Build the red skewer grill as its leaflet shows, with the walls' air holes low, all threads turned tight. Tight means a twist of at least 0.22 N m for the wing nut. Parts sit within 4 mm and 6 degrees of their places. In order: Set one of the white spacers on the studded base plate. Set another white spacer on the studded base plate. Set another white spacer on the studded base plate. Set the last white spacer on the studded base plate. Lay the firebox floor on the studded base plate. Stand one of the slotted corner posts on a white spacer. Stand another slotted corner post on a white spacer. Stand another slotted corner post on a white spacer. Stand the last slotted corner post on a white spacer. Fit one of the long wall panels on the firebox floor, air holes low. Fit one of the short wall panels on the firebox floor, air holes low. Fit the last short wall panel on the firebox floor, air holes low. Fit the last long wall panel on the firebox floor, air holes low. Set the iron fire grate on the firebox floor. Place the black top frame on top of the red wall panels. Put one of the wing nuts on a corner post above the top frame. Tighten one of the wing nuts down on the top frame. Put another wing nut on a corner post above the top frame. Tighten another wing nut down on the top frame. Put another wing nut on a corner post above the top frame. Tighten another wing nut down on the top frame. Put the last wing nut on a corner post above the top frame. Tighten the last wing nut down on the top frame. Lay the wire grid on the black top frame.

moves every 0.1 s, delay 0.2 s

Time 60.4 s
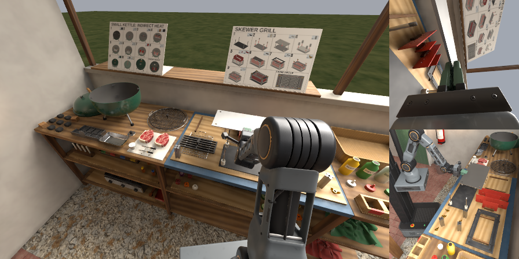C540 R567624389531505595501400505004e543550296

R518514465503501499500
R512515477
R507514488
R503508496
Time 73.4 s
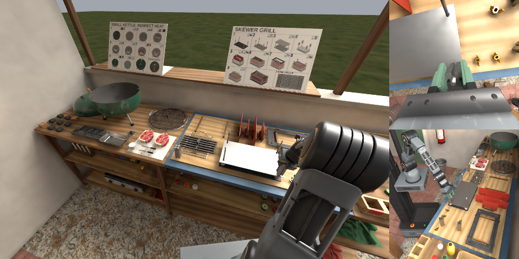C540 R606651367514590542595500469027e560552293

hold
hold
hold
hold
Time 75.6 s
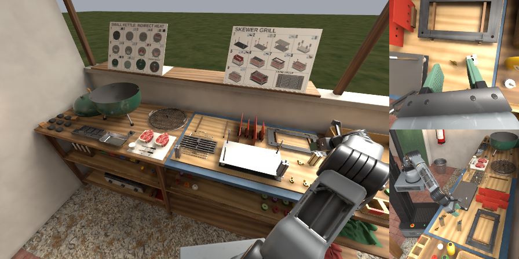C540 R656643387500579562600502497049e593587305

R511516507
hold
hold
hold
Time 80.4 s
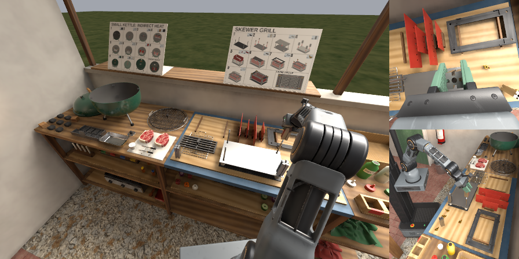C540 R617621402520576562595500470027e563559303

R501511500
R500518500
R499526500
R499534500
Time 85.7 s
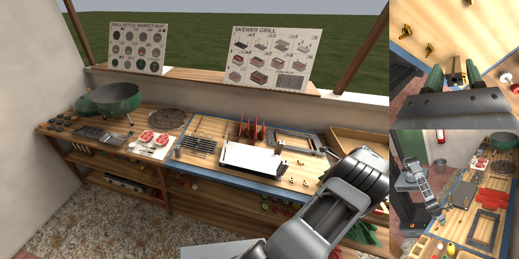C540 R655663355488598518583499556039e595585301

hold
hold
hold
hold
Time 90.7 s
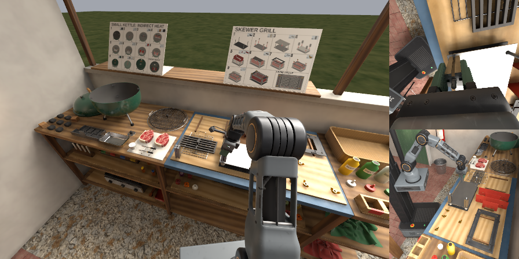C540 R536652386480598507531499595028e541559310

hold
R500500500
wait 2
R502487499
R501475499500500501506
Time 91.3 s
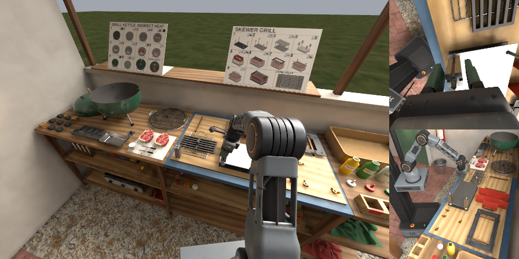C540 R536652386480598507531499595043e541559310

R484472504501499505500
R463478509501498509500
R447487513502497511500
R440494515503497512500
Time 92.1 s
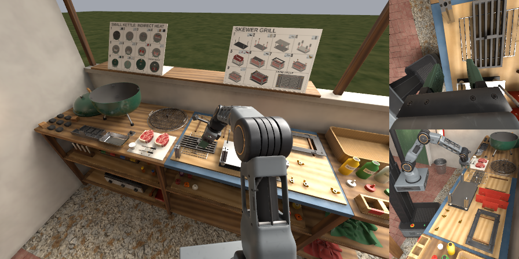C540 R502640394456589510524501597049e532561312

R440512515504497512500
R443516515504498512500
R457519511503499509500
R473519507502499506500
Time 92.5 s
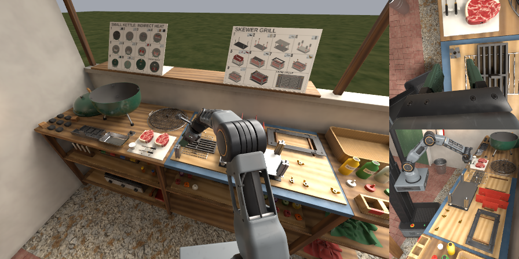C540 R477645400441580512520500598049e524569319

R488513503
hold
R500500500
hold
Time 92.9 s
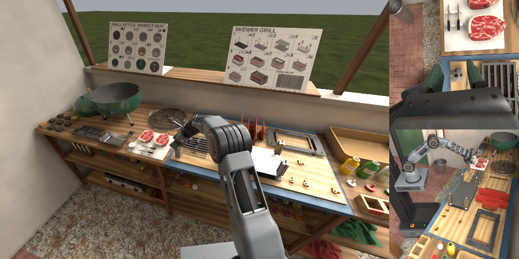C540 R469650402437576513519499598049e521574323

R500502500
R500511500
R501520500500500501500
R500525500
R500523500
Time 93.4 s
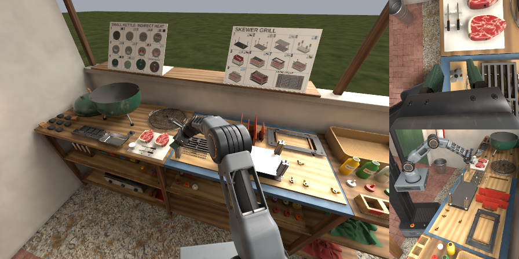C540 R469653402436576513519499598049e520576324

R500515500
hold
hold
R500500500500500500460
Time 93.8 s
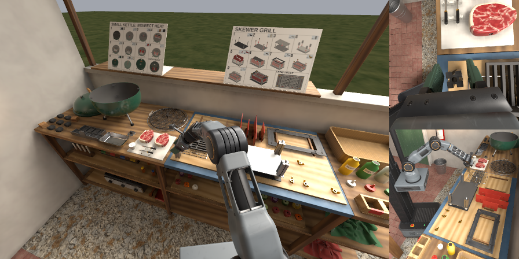C540 R469661402436576513519499598049e520579326

R500500500500500500460
R500500500500500500460
R500499500500500500460
R500500500500500500463
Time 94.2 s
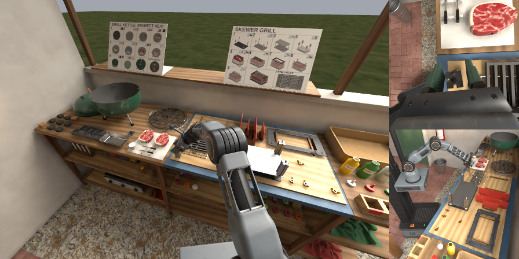C540 R469661402436576513519499598036e520579326

hold
hold
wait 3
R506489502
R514478504500501500500
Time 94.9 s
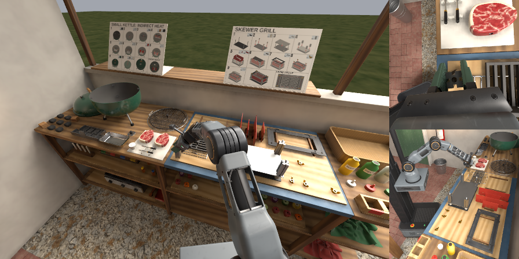C540 R469661402436576513519499598027e520579326

R528468507
R539464509500502500500
R547463511
R549466512500502500500
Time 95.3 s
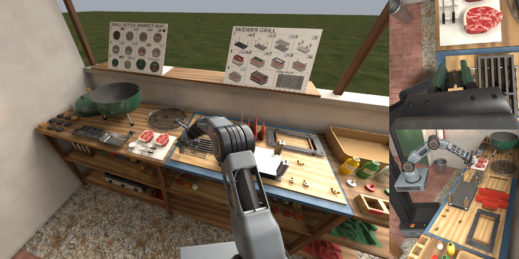C540 R480649405436576514521499598027e526573323

R550469513500502500500
R551469513500502500500
R552471512500503500500
R553472513
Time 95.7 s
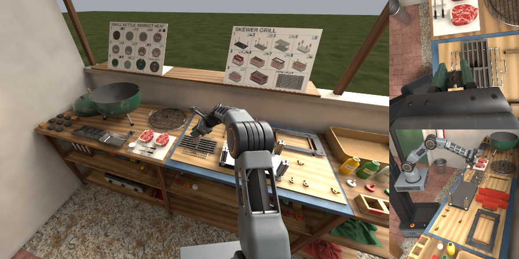C540 R502635410436576516524499597027e536570322

R552474513500502500500
R553476513500503500500
R554478513500503500500
R553482513500502500500
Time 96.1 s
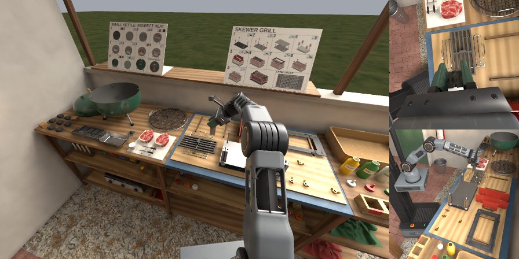C540 R525624415437576519527499596027e545572323

R541494511500502500500
R528503507
R514505503
hold
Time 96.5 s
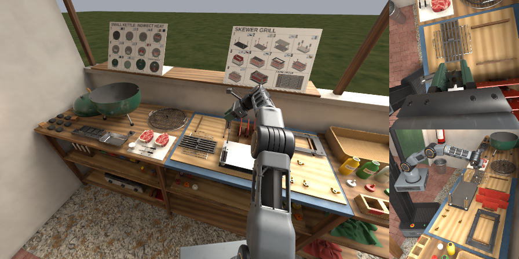C540 R543620420438576520530499595027e553581327

hold
R499499500
hold
R500501500
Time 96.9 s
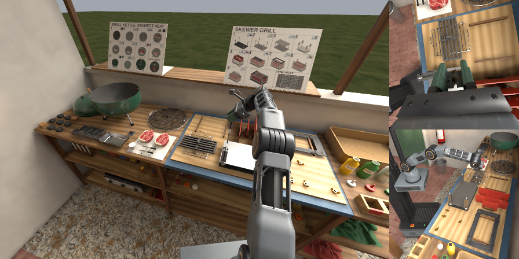C540 R544621420438576520530499595027e554582328

R499505499
R499510499
R499510500
R500511500
R500517500
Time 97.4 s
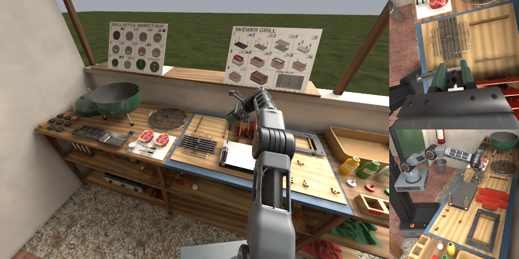C540 R544624420438576520530499595027e554582328

R500525500
R500534500
R500539500
R501537500
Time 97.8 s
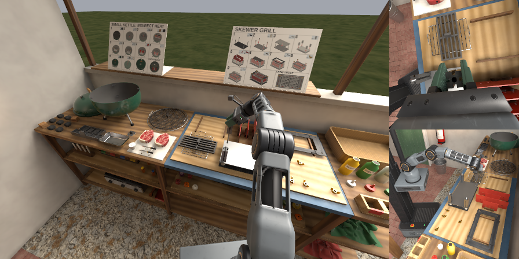C540 R544633420438576520530499595027e554584329

R501532500
R500522500
R500514500
hold
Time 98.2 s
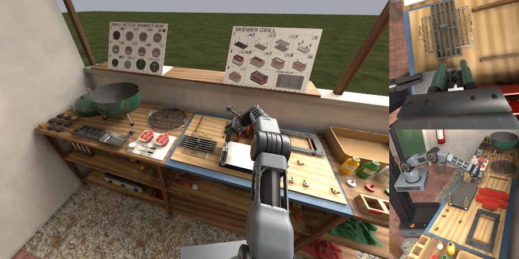C540 R544648420438576520530499595027e555588331

R500501500500500499516
hold
hold
hold
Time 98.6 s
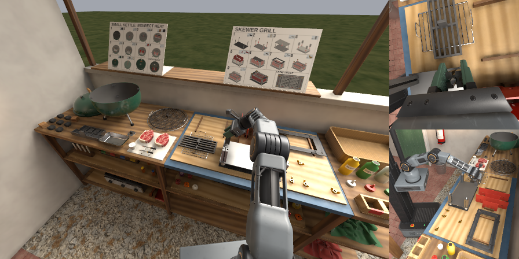C540 R544650420438576520530499595027e555589331

hold
hold
hold
hold
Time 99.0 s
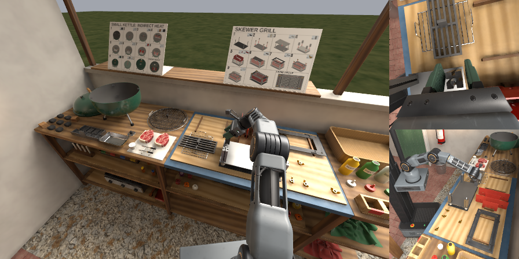C540 R544650420438576520530499595043e555589331

R508490498
R514480495501500500500
R513473493504495497500
R506473492507488492500
R493476494511481487500
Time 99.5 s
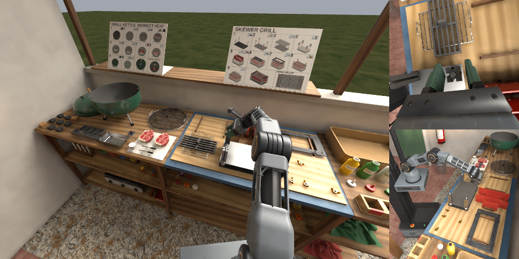C540 R548645419439576521529498596043e556585329

R482482495513475484500
R474487496513472483500
R472489497512471484500
R471491497511470484500
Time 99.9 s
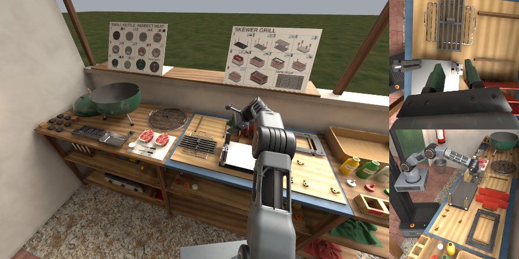C540 R544635416449584517497478598043e550577326

R471493498510470485500
R470494498509470485500
R469494498507469485500
R469495498506468486500
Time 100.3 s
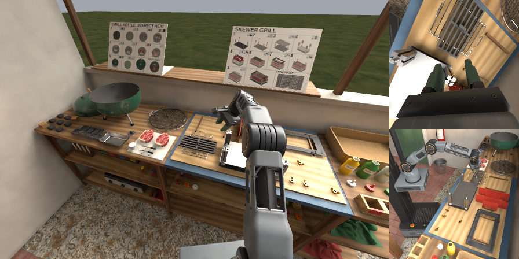C540 R531632415464592512450470581043e541575325

R469497498505468487500
R469497498503468487500
R468498498502468487500
R468501499500468488500
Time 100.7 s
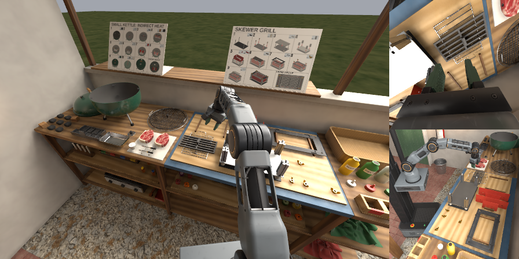C540 R517630414480598507413479545043e532577327

R470504499499469489500
R476509499499475491500
R483511499499483494500
R492507499499491497500
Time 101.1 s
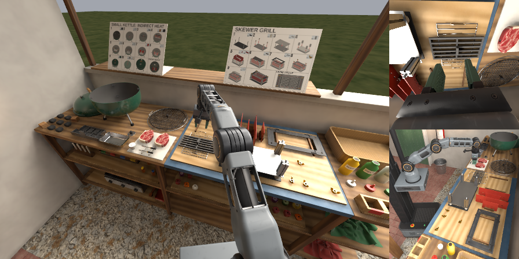C540 R504631414496600501400496501043e522585330

R498503500
hold
hold
R500500500 B501500499
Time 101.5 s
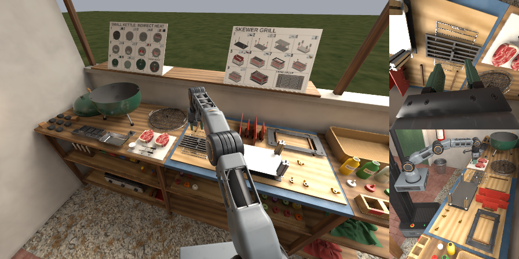C540 R501633413500600500401500489043e521587331

B506500491
B516500477
R501501502 B528499459
R502501502 B538498445
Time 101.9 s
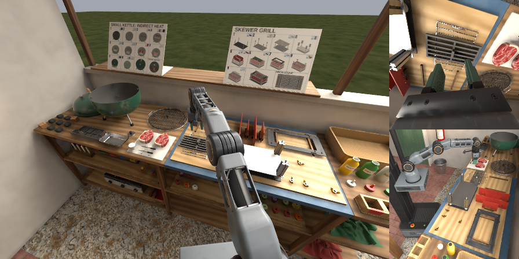C539 R501633414500600500401500489043e521587332

B545497435
R502500501 B548497432
B550497431
B547497435
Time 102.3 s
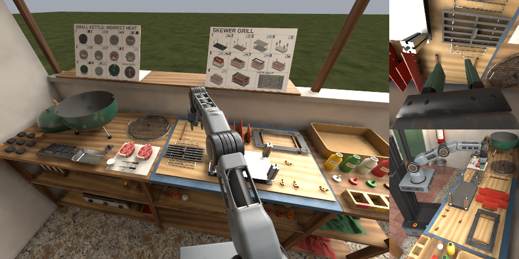C540 R501633414500600500401500489043e523587334

B542498442
B534498454
R499500499 B523499469
B512500484
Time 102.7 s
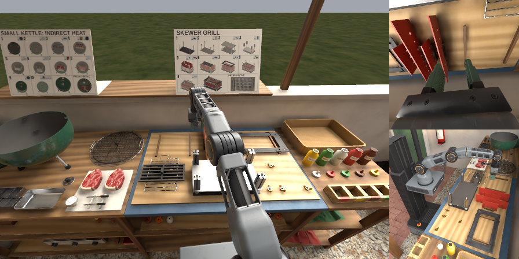C540 R502633413500600500401500489043e522588332

R498499498
hold
hold
hold
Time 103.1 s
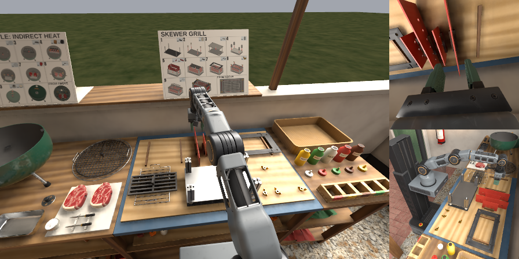C540 R501633413500600500401500489043e521587331

hold
R501507500500500500486
R501517500
R501531500
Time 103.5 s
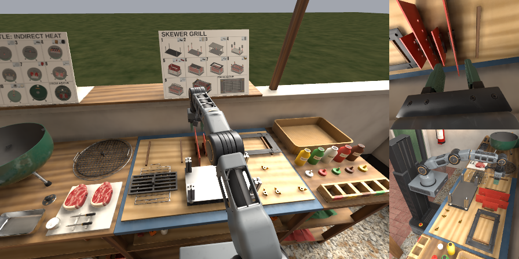C540 R501634413500600500401500489043e521587331

R502539500
R502537500
R501528500
R500514500
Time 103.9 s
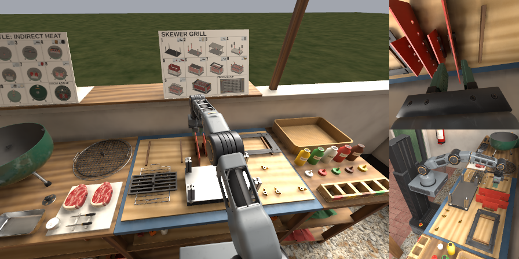C540 R502647413500600500401500489029e521589331

R500505500
hold
hold
R499510500
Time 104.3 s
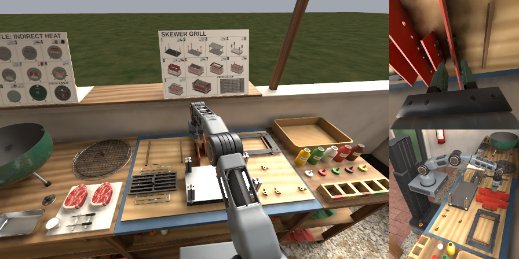C540 R502653414500600500401500489029e521590332

R499521501
R500526501
R500524500
R500515499
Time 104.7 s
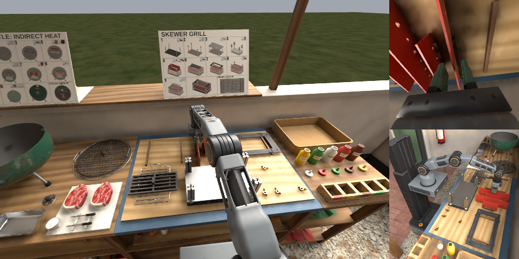C540 R502660414500600500401500489029e521592333

hold
hold
R500499500500500500470
hold
hold
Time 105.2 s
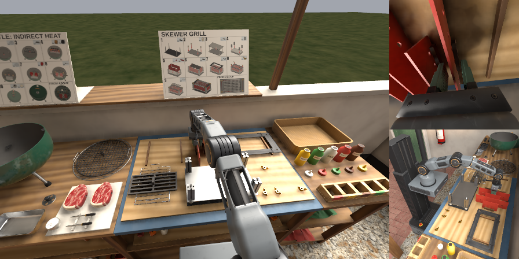C540 R502664414500600500401500489029e520594333

hold
hold
hold
R500500500
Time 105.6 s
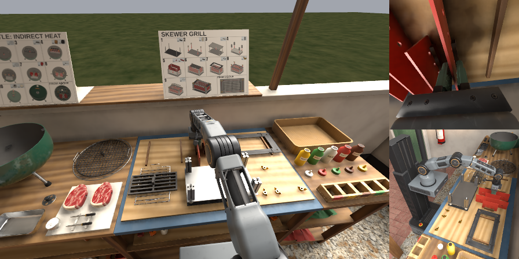C540 R502664414500600500401500489003e520594333

hold
hold
hold
R499489500
R499477500
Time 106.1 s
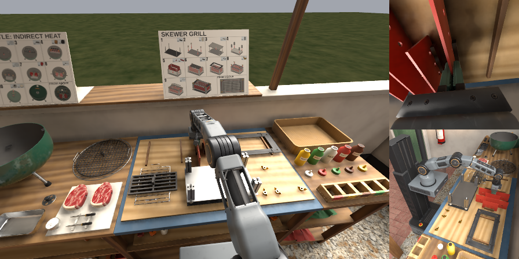C540 R502664414500600500401500489003e520594333

R499466500
R500461499
R502455498500503500500
R504452494500506500500
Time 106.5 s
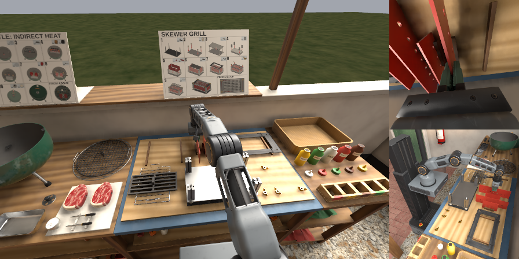C540 R502651413500600500401500489003e521589332

R509451486500515500500
R514452477500524500500
R516460471500530500500
R517471469500533500500
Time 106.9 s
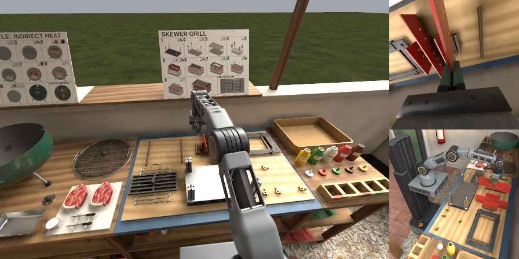C540 R505631408500600500401500511003e523576325

R518480468500535500500
R518484467499535500500
R518488467499534500500
R517492468500534500500
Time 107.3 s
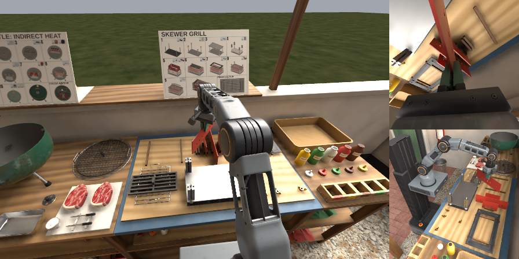C540 R513621394499600500419499558003e528560311

R517496468500534500500
R517499468499534500500
R517506469499533500500
R516514472500531500500
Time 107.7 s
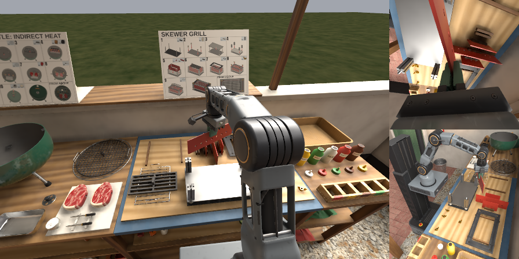C540 R520619380499600500458499591003e532551298

R511521480500521500500
R505523490500510500500
R502515497
R501504500500501500500
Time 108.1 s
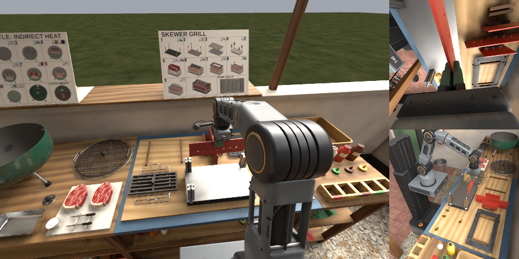C540 R525627372499600501489499599003e534548292

hold
hold
R500503500
R501507501
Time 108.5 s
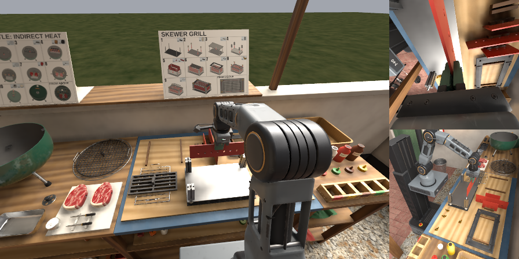C540 R525629372499600501490499599003e534548293

R501509501
R501508500
R500507499
R500506500
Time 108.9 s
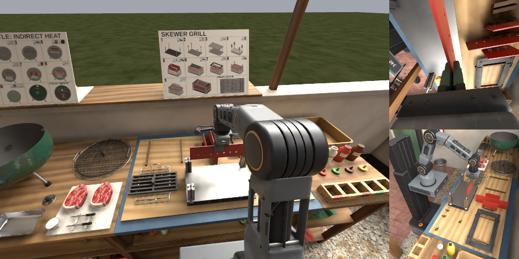C540 R525632372499600501489499599003e534549294

hold
R500501500
hold
hold
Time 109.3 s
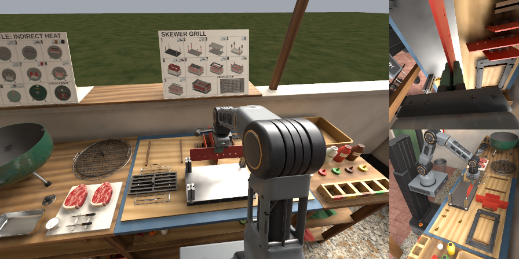C540 R525634372499600501489499599003e534549295

R500513500
R500527500
R500536500
R500535500
R500527499
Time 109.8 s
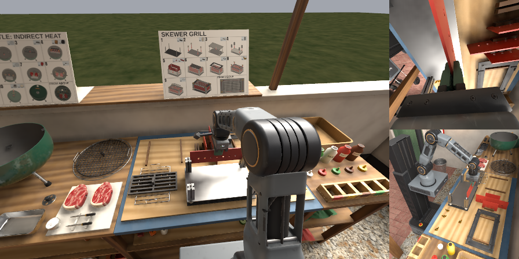C540 R525642372499600501489499599003e533551299

R500516500
hold
R500501500500500500521
hold
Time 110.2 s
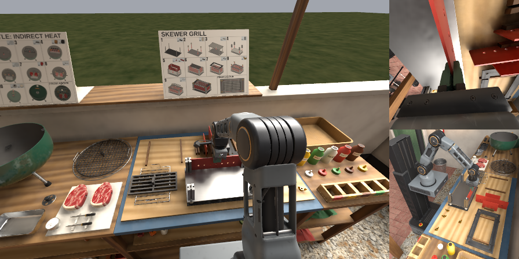C540 R525652372499600501489499599003e533554303

hold
hold
hold
hold
